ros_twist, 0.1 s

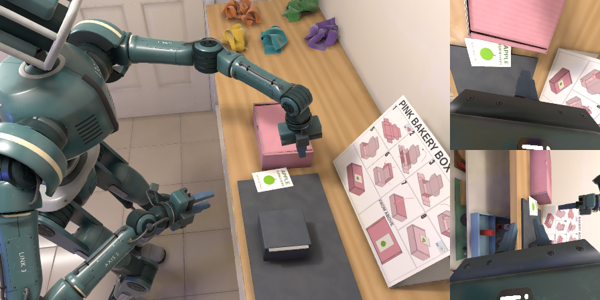R 401 -53 63, 63 68 -37, 26 27 93, 33. L 655 112 125, 19 5 -98, 95 24 20, 0. Base. Camera 574 -607 917, -14 65 -74, 98 17 -3

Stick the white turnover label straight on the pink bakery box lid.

right_twist: {linear: {x: 0.000, y: 0.000, z: 0.000}, angular: {x: 0.00, y: 0.00, z: 0.00}}
right_gripper: {position: 0.034}
left_twist: {linear: {x: -0.032, y: 0.067, z: -0.120}, angular: {x: 0.43, y: 0.34, z: 0.09}}
left_gripper: {position: 0.001}
cmd_vel: {linear: {x: 0.000, y: 0.000}, angular: {z: 0.00}}
